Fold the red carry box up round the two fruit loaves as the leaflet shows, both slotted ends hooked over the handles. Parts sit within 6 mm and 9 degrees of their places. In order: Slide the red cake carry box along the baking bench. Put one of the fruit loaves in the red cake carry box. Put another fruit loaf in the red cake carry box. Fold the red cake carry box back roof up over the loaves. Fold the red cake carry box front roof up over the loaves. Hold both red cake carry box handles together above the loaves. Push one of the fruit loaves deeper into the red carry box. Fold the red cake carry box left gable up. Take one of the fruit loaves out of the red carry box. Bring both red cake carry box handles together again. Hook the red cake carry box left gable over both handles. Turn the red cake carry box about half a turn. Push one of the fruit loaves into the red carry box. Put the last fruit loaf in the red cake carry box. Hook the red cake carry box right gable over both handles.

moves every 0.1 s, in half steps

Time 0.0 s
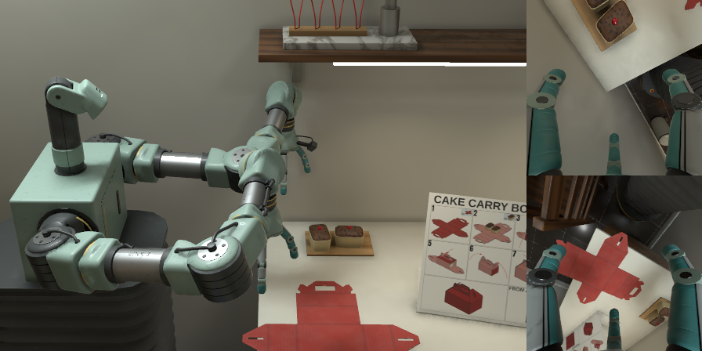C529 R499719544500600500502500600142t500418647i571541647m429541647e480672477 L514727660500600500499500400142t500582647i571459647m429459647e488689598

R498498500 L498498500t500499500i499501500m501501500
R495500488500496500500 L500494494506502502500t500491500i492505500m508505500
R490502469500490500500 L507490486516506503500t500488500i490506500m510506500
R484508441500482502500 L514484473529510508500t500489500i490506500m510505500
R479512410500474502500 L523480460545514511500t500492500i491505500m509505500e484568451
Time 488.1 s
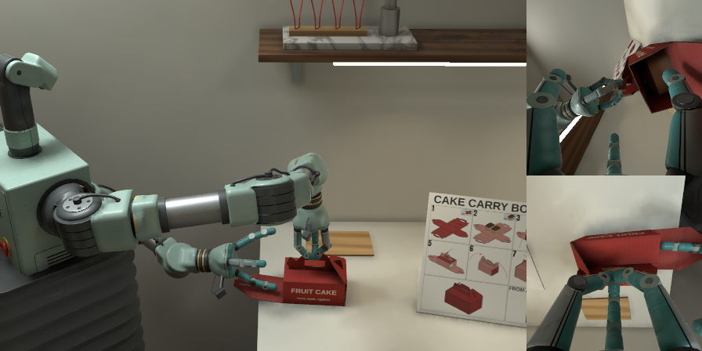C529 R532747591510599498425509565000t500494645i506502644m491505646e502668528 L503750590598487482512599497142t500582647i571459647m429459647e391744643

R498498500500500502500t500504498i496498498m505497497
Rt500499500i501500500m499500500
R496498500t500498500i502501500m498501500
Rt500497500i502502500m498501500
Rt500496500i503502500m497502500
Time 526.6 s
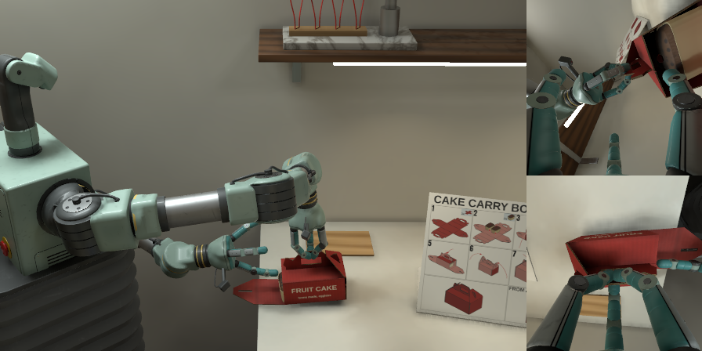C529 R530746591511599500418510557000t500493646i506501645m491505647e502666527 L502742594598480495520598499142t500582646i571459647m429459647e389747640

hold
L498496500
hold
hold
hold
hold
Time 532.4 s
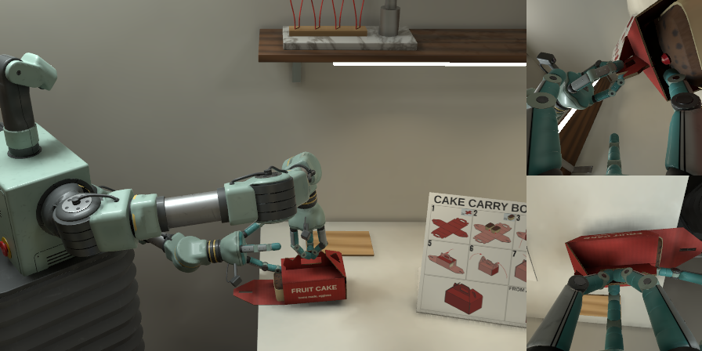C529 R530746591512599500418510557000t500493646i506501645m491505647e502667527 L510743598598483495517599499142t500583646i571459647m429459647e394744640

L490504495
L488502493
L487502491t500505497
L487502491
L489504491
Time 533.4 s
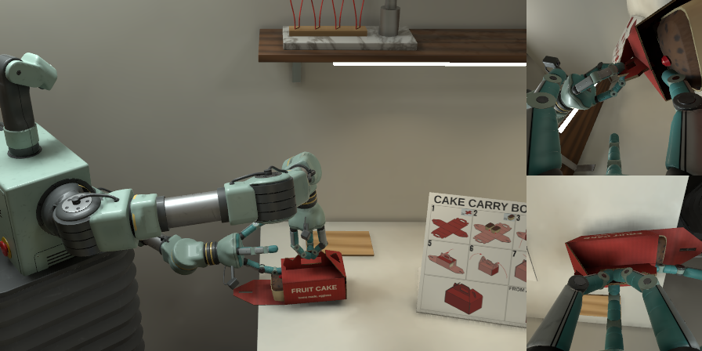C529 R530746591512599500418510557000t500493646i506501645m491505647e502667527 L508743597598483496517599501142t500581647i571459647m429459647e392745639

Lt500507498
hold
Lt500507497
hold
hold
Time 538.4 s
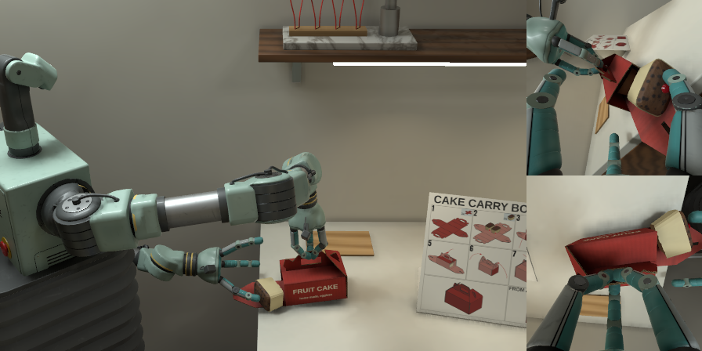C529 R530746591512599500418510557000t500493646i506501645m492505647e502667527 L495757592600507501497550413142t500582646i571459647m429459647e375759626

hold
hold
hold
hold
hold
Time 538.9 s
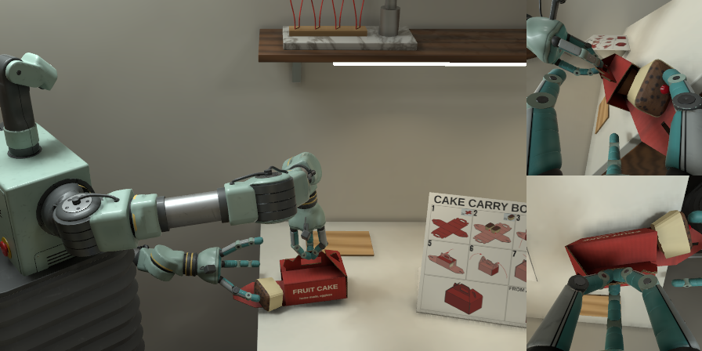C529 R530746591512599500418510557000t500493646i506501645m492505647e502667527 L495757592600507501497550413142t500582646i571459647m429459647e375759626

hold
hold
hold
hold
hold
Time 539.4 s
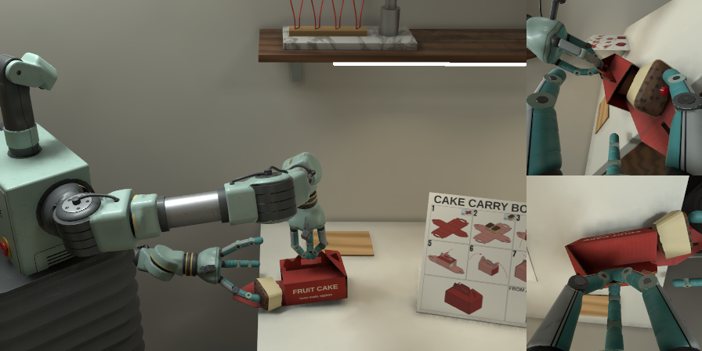C529 R530746591512599500418510557000t500493646i506501645m492505647e502667527 L495757592600507501497550413142t500582646i571459647m429459647e375759626

hold
hold
hold
hold
hold
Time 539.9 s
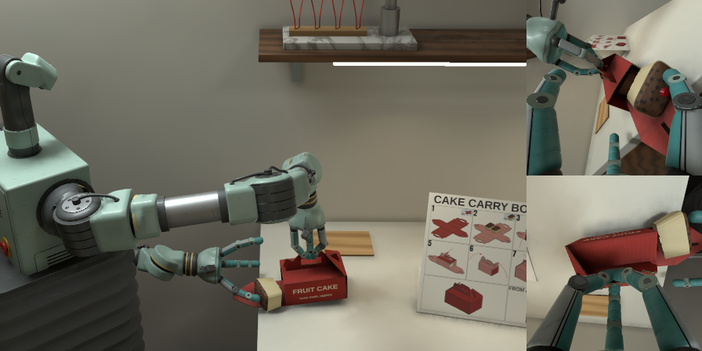C529 R530746591512599500418510557000t500493646i506501645m492505647e502667527 L495757592600507501497550413142t500582646i571459647m429459647e375759626

hold
hold
hold
hold
hold
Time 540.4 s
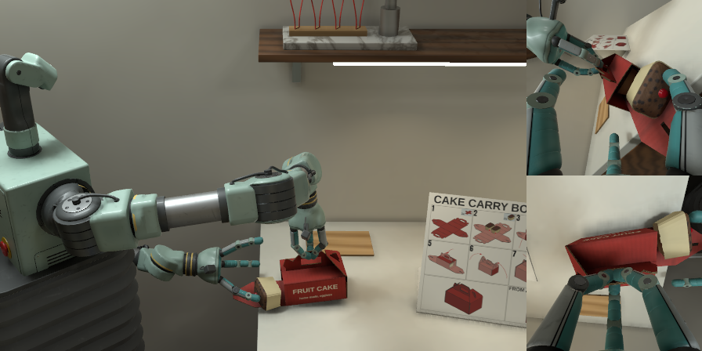C529 R530746591512599500418510557000t500493646i506501645m492505647e502667527 L495757592600507501497550413142t500582646i571459647m429459647e375759626

hold
hold
hold
hold
hold
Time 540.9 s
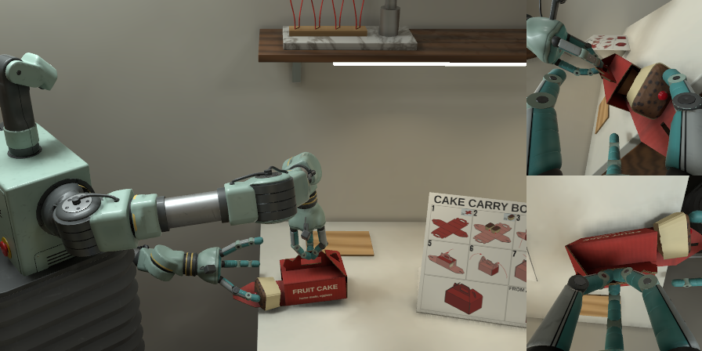C529 R530746591512599500418510557000t500493646i506501645m492505647e502667527 L495757592600507501497550413142t500582646i571459647m429459647e375759626

hold
hold
hold
hold
hold
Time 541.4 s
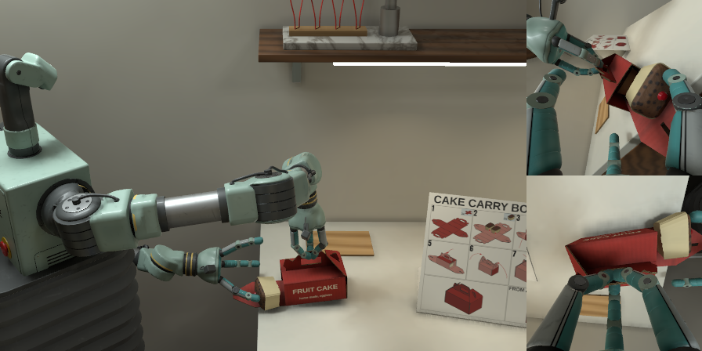C529 R530746591512599500418510557000t500493646i506501645m492505647e502667527 L495757592600507501497550413142t500582646i571459647m429459647e375759626

hold
hold
hold
hold
hold
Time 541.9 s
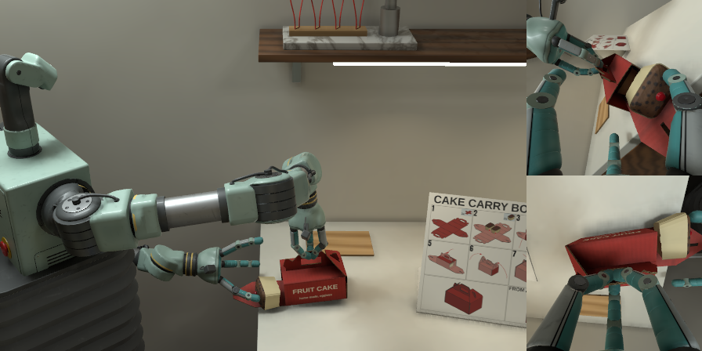C529 R530746591512599500418510557000t500493646i506501645m492505647e502667527 L495757592600507501497550413142t500582646i571459647m429459647e375759626

hold
hold
hold
hold
hold
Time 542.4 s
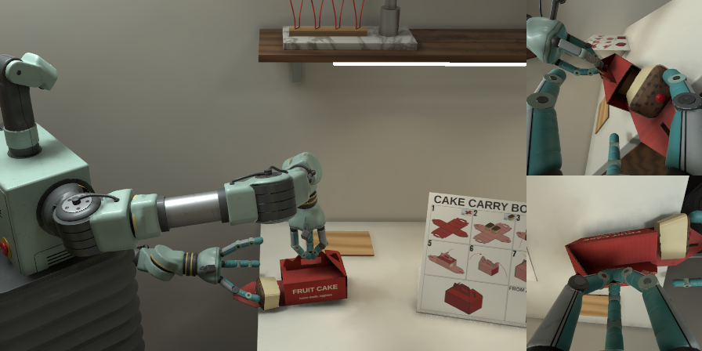C529 R530746591512599500418510557000t500493646i506501645m492505647e502667527 L495757592600507501497550413142t500582646i571459647m429459647e375759626

hold
hold
hold
hold
hold
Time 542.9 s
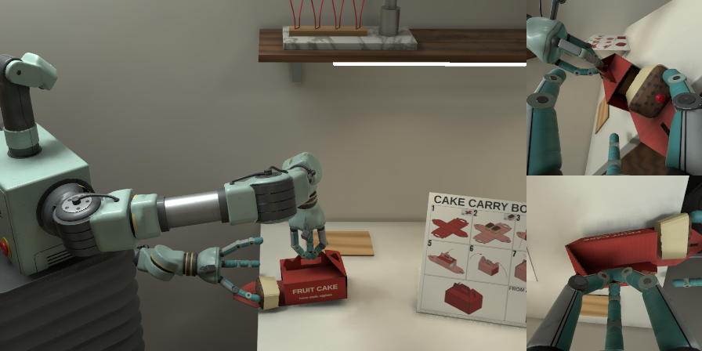C529 R530746591512599500418510557000t500493646i506501645m492505647e502667527 L495757592600507501497550413142t500582646i571459647m429459647e375759626

hold
hold
hold
hold
hold
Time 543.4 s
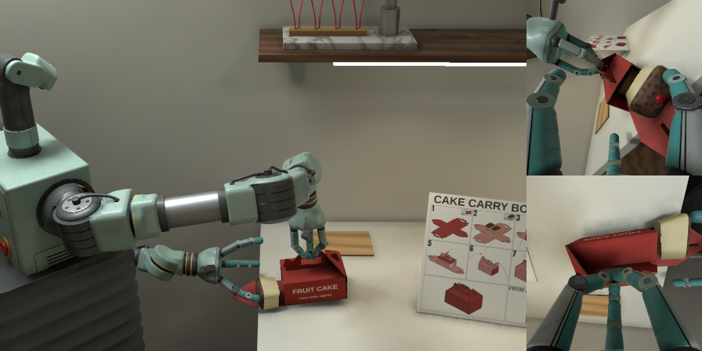C529 R530746591512599500418510557000t500493646i506501645m492505647e502667527 L495757592600507501497550413142t500582646i571459647m429459647e375759626

hold
hold
hold
hold
hold
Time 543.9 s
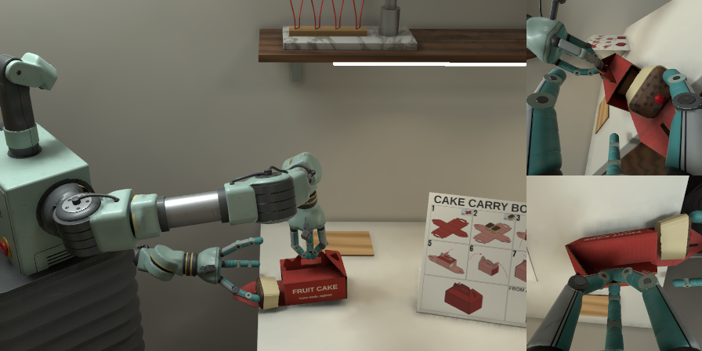C529 R530746591512599500418510557000t500493646i506501645m492505647e502667527 L495757592600507501497550413142t500582646i571459647m429459647e375759626

hold
hold
hold
hold
hold
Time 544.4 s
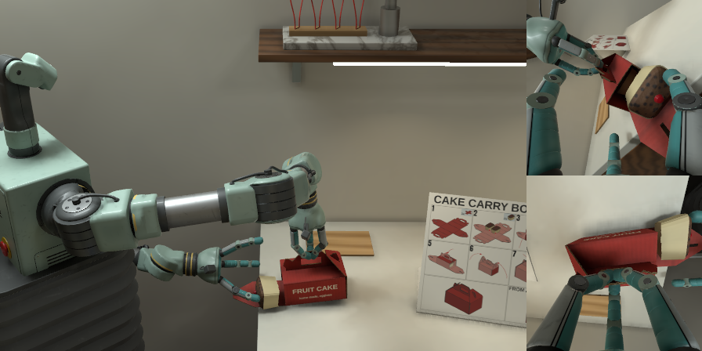C529 R530746591512599500418510557000t500493646i506501645m492505647e502667527 L495757592600507501497550413142t500582646i571459647m429459647e375759626

hold
hold
hold
hold
hold
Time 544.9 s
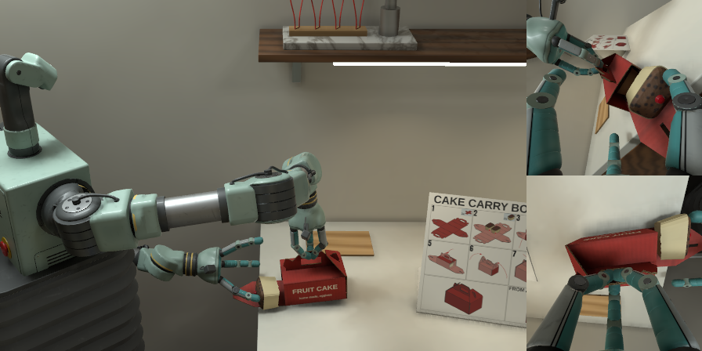C529 R530746591512599500418510557000t500493646i506501645m492505647e502667527 L495757592600507501497550413142t500582646i571459647m429459647e375759626

hold
hold
hold
hold
hold
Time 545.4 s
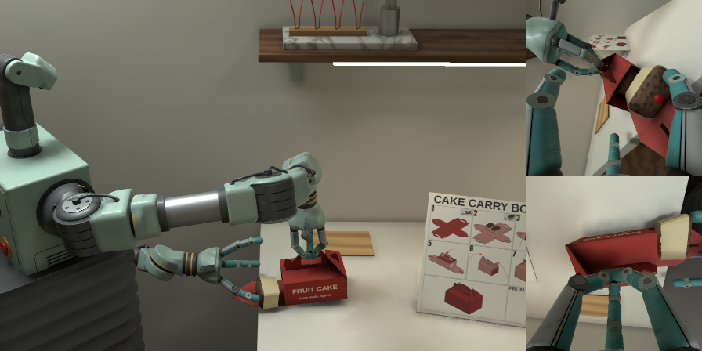C529 R530746591512599500418510557000t500493646i506501645m492505647e502667527 L495757592600507501497550413142t500582646i571459647m429459647e375759626

hold
hold
hold
hold
hold
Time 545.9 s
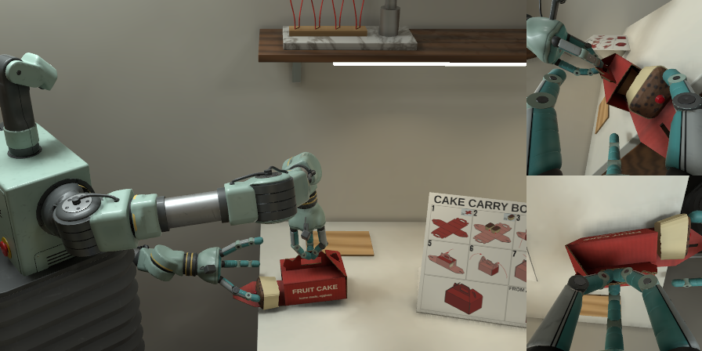C529 R530746591512599500418510557000t500493646i506501645m492505647e502667527 L495757592600507501497550413142t500582646i571459647m429459647e375759626

hold
hold
hold
hold
hold
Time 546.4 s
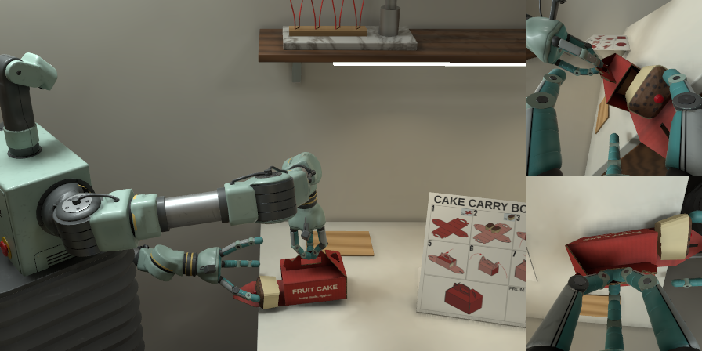C529 R530746591512599500418510557000t500493646i506501645m492505647e502667527 L495757592600507501497550413142t500582646i571459647m429459647e375759626

hold
hold
hold
hold
hold
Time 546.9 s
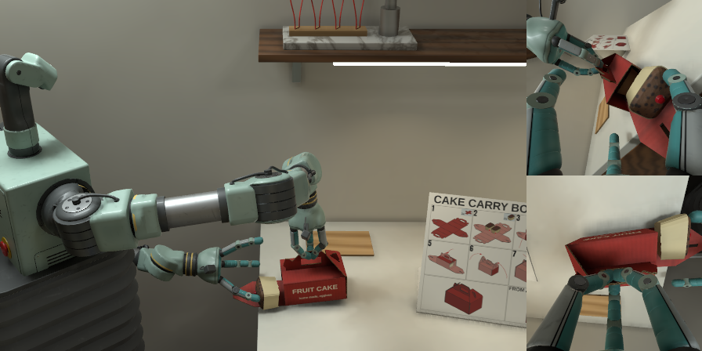C529 R530746591512599500418510557000t500493646i506501645m492505647e502667527 L495757592600507501497550413142t500582646i571459647m429459647e375759626

hold
hold
hold
hold
hold
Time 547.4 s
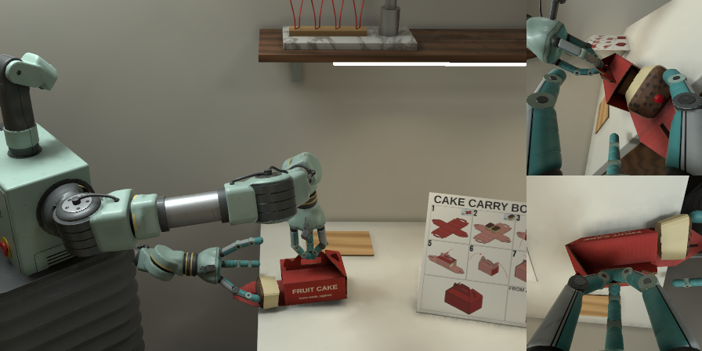C529 R530746591512599500418510557000t500493646i506501645m492505647e502667527 L495757592600507501497550413142t500582646i571459647m429459647e375759626

hold
hold
hold
hold
Le511492513
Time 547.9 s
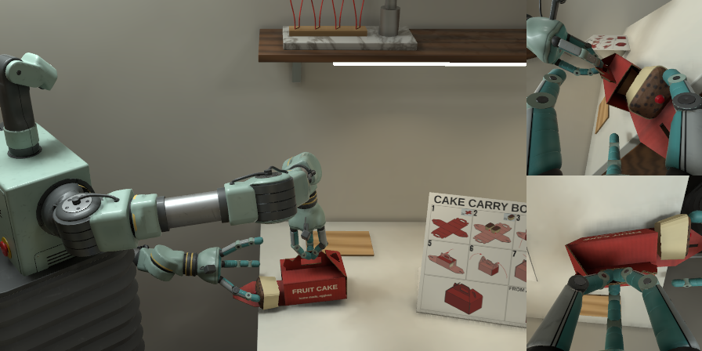C529 R530746591512599500418510557000t500493646i506501645m492505647e502667527 L495757592600507501497550413142t500582646i571459647m429459647e375759626

Le520484528
Le529476542
Le535470547
L492496499e527472540
L482496497e510484527
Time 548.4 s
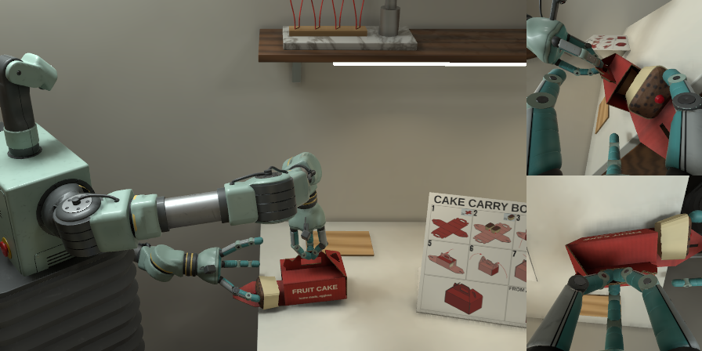C529 R530746591512599500418510557000t500493646i506501645m492505647e502667527 L495757592600507501497550413142t500582646i571459647m429459647e380755633

L475500488500496502500e496502500
L470504472500490502500e488518467
L477510458500484502500e495526435
L494514449500478502500e507524410
L515514459500478502500
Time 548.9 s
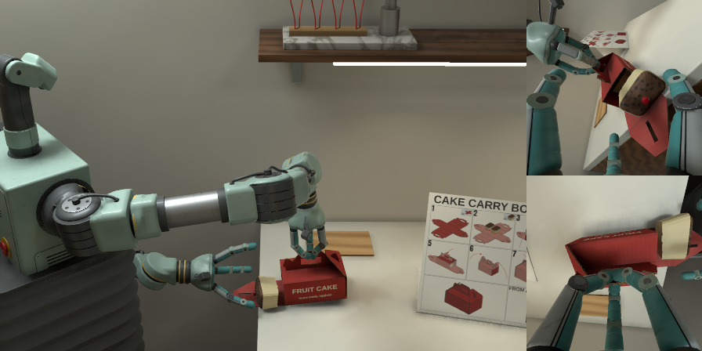C529 R530746591512599500418510557000t500493646i506501645m491505647e502667527 L491758586599508508503550413142t500582646i571459647m429459647e379758626

L532512476
L541510493
L544508505
L540506507
L534504507
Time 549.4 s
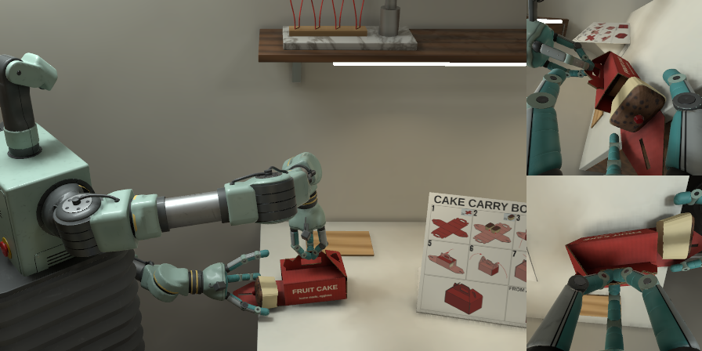C529 R530746591511599500418510557000t500493646i506501645m492505647e502667527 L499761584599509515508550414142t500582646i571459647m429459647e385757617

L522502504
hold
L504498500
hold
hold
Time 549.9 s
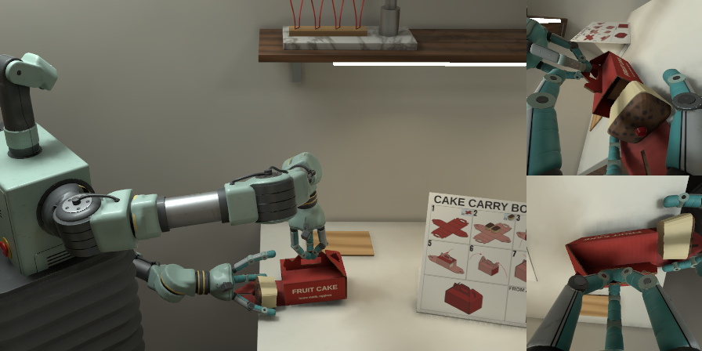C529 R530746591512599500418510557000t500493646i506501645m491505647e502667527 L503762584599509514508550414142t500582646i571459647m429459647e387756617

hold
L496496500
hold
hold
hold
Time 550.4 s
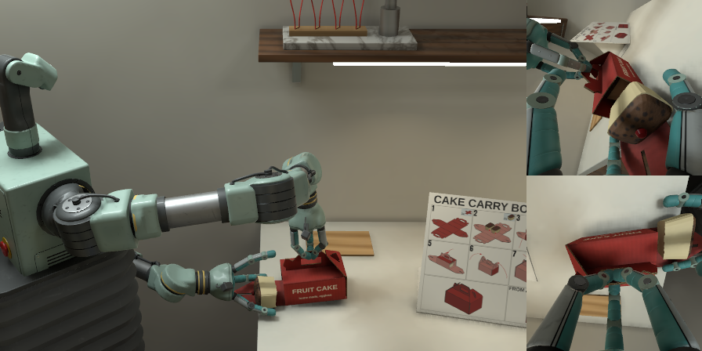C529 R530746591512599500418510557000t500493646i506501645m492505647e502667527 L503762584599509514508550414142t500582646i571459647m429459647e387756617

hold
hold
hold
hold
hold
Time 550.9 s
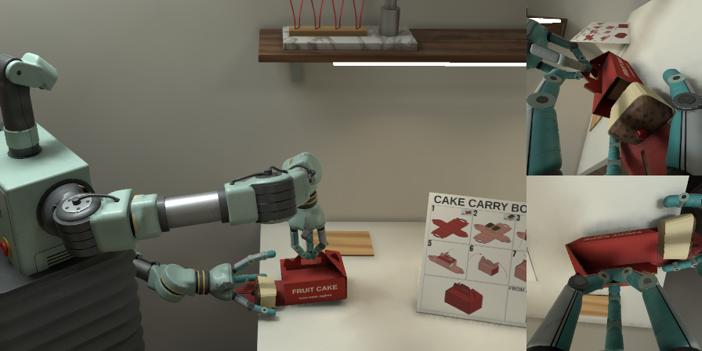C529 R530746591512599500418510557000t500493646i506501645m491505647e502667527 L503762584599509514508550414142t500582646i571459647m429459647e387756617

hold
hold
hold
hold
hold
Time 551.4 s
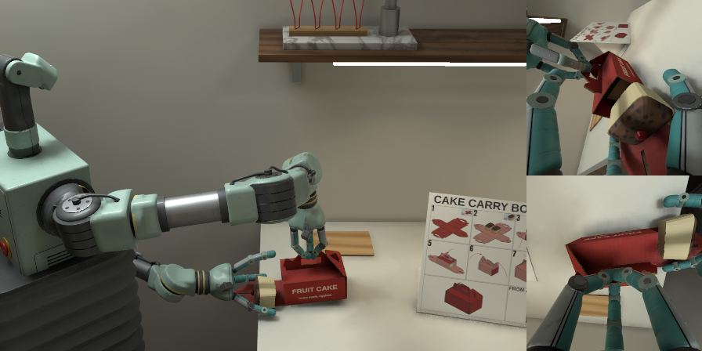C529 R530746591512599500418510557000t500493646i506501645m491505647e502667527 L503762584599509514508550414142t500582646i571459647m429459647e387756617

hold
hold
hold
hold
hold
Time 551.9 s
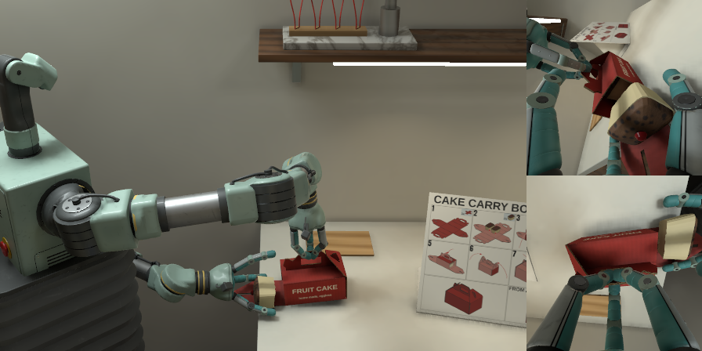C529 R530746591512599500418510557000t500493646i506501645m491505647e502667527 L503762584599509514508550414142t500582646i571459647m429459647e387756617

hold
hold
hold
hold
hold
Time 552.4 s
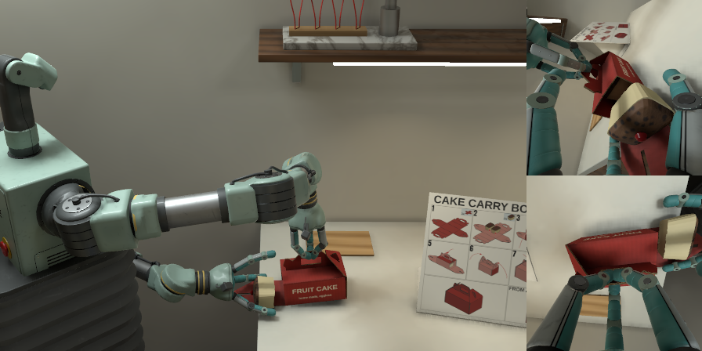C529 R530746591512599500418510557000t500493646i506501645m491505647e502667527 L503762584599509514508550414142t500582646i571459647m429459647e387756617

hold
hold
hold
hold
hold
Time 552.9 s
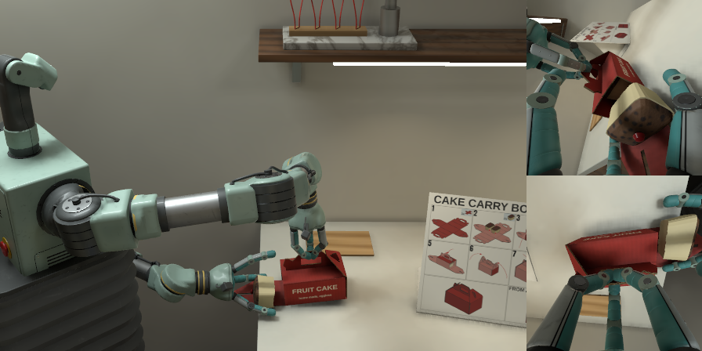C529 R530746591512599500418510557000t500493646i506501645m491505647e502667527 L503762584599509514508550414142t500582646i571459647m429459647e387756617

hold
hold
hold
hold
hold
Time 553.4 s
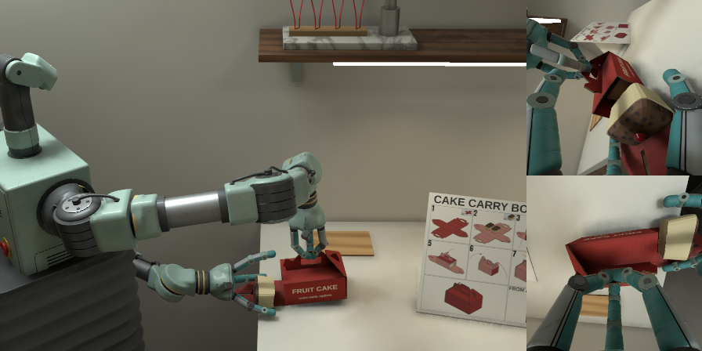C529 R530746591512599500418510557000t500493646i506501645m491505647e502667527 L503762584599509514508550414142t500582646i571459647m429459647e387756617

hold
hold
hold
hold
hold
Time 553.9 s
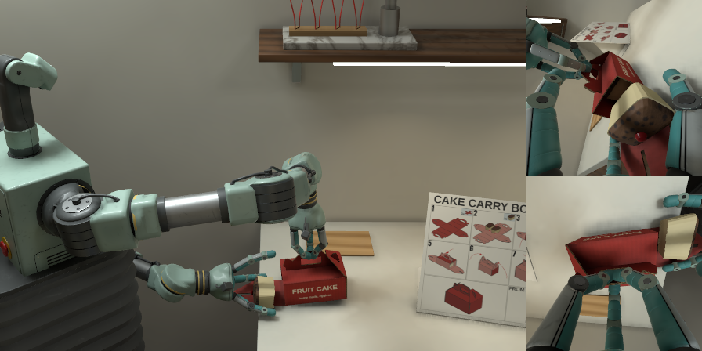C529 R530746591512599500418510557000t500493646i506501645m491505647e502667527 L503762584599509514508550414142t500582646i571459647m429459647e387756617

hold
hold
Lt500495500i496502500m504502500
L496498500t500487500i489506500m511506500
L494498500t500488500
